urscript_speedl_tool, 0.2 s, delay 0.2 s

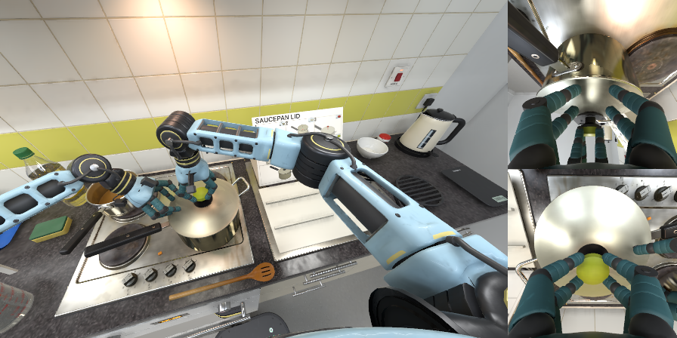R -164 422 320, 0 100 0, -97 0 -26, 23, tips 20 -18 129, 19 21 130, -19 22 130, -19 -20 130. L -255 456 303, 55 82 13, -22 -1 97, 37, tips 17 30 130, 19 -23 129, -19 -28 131, -19 28 131. Base. Camera 621, 0 71 71, 100 0 0

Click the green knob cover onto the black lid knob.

speedl(in_tool([0.001, 0.001, 0.009, 0.00, 0.00, 0.00]), a=5) # right
rq_move(199) # right
set_thumb([0.009, -0.121, 0.052]) # right
set_index([0.000, 0.187, 0.096]) # right
set_middle([-0.010, 0.196, 0.105]) # right
set_ring([0.000, -0.190, 0.100]) # right
speedl(in_tool([0.000, 0.000, 0.000, 0.00, 0.00, 0.00]), a=5) # left
rq_move(161) # left
set_thumb([0.000, 0.000, 0.000]) # left
set_index([0.000, 0.000, 0.000]) # left
set_middle([0.000, 0.000, 0.000]) # left
set_ring([0.000, 0.000, 0.000]) # left
set_base([0.000, 0.000, 0.00])
